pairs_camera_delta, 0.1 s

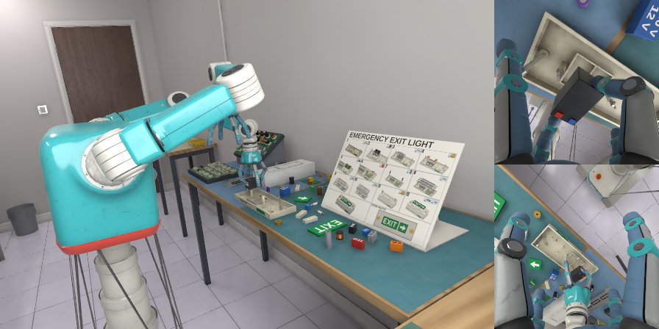R -59 -85 1096, 11 96 24, -47 -17 87, 126, tips 0 -73 123, 72 0 123, 0 72 123, -72 0 123. L 25 63 1350, 10 96 25, 96 -15 22, 52, tips 0 32 122, 84 0 118, 0 -33 122, -79 0 121. Base. Camera 486, -11 -96 -25

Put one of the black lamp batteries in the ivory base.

R: position x=-1 y=+0 z=+0 | L: position x=+2 y=+11 z=+3 rotation rx=-0.1 ry=-0.8 rz=-0.8 grip=-15 thumb thumb_x=+0 thumb_y=-32 thumb_z=-17 index index_x=+1 index_y=+0 index_z=+0 middle middle_x=+0 middle_y=+44 middle_z=-27 ring ring_x=+3 ring_y=+0 ring_z=+1 | base forward=+0 left=+0 turn_left=+0.0
